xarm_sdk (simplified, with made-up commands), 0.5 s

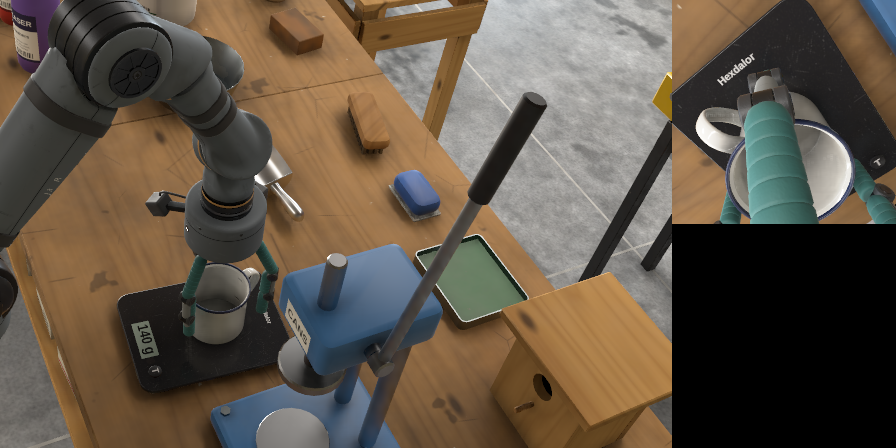R 544 37 65, 1 0 -100, 0 -100 0, 107. Camera 196 -655 1055, 42 56 -72, 88 -45 16
arm.set_servo_cartesian([543.5, 37.4, 65.0, 179.9, -0.4, 0.3])
arm.set_gripper_position(714)

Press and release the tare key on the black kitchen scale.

arm.set_servo_cartesian([543.2, 36.8, 132.6, 179.9, -0.5, 0.3])
